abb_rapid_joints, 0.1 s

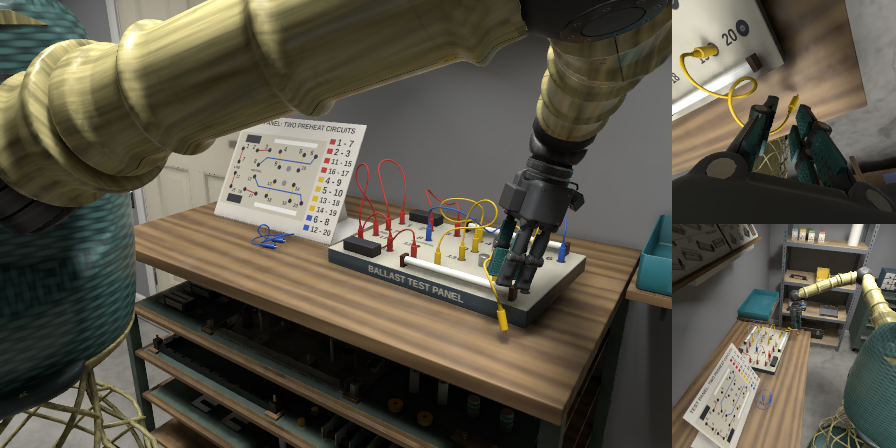R joints 126 57 41 105 -61 -76 -119, 662 -369 115, -22 12 -97, -47 -88 0, 26. Torso joints 637. Base. Camera 55 -824 441, 51 79 -33, 84 -55 -2
MoveAbsJ [125.8,56.6,41.4,104.9,-61.4,-75.7,-119.1], vmax, fine, tool0;
g_MoveTo 26.1;
Set_torso [637.0];
Set_base [0.0,0.0,0.0];

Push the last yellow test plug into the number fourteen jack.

MoveAbsJ [125.7,55.0,42.2,107.9,-60.9,-74.6,-116.7], vmax, fine, tool0;
Set_base [0.1,0.0,0.0];
